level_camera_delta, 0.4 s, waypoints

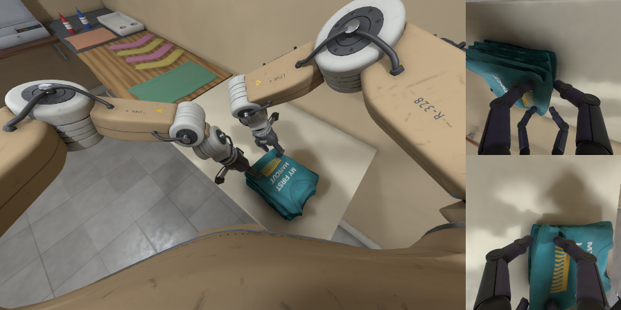R 152 503 334, 42 91 4, 70 -29 -65, 33, tips 0 -25 146, 0 24 147. L 64 504 250, 51 85 10, -68 33 65, 33, tips 0 25 147, 0 -25 147. Base. Head -7 57. Camera 1392, 0 84 54, 100 0 0

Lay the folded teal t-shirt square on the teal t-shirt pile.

R496498504505500506511t500494500i500506500 L496498504506500506510t500506500i500495500 B500500500
